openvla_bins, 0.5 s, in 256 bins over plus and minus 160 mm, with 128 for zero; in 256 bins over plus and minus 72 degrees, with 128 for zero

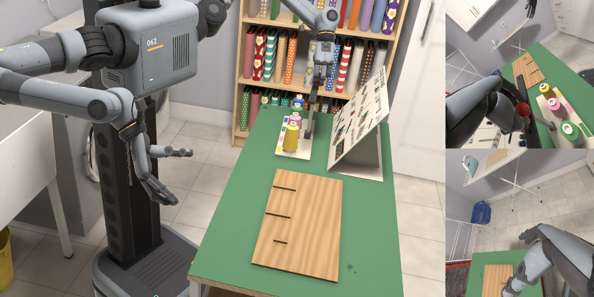R -100 65 1041, 87 38 32, -30 92 -26, 96, tips 17 -13 122, 29 106 123, 6 107 125, -18 107 121. L 344 -251 1632, -4 84 54, 9 -53 84, 29, tips 17 -23 123, 25 -69 125, 6 -70 124, -13 -40 66. Base. Camera 916, 4 -84 -54

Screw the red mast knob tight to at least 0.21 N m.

128 128 128 128 128 128 255 128 128 128 128 128 128 128 128 128 128 128 128 128 128 127 128 127 127 30 128 123 127 128 128 128 128 131 128 128 129 127 128 128 128
